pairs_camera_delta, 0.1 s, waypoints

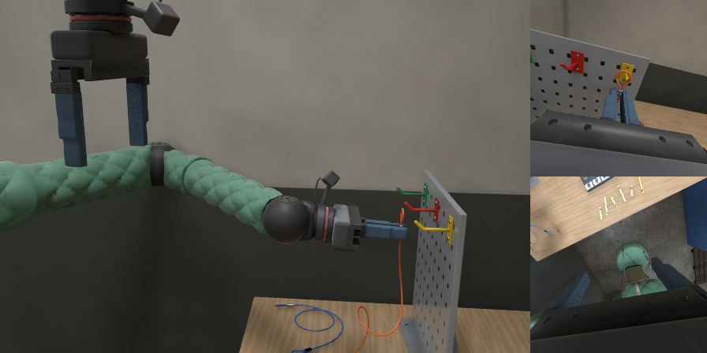R -173 -36 568, 0 97 24, -29 23 -93, 110. L 245 100 932, 99 9 -9, -11 25 -96, 8. Camera 649, 0 -97 -24

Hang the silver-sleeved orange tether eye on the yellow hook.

R: position x=+0 y=-1 z=+0 rotation rx=+0.0 ry=+0.0 rz=-0.1 | L: position x=+6 y=+4 z=-14 rotation rx=+0.2 ry=-0.3 rz=+0.4 grip=-8
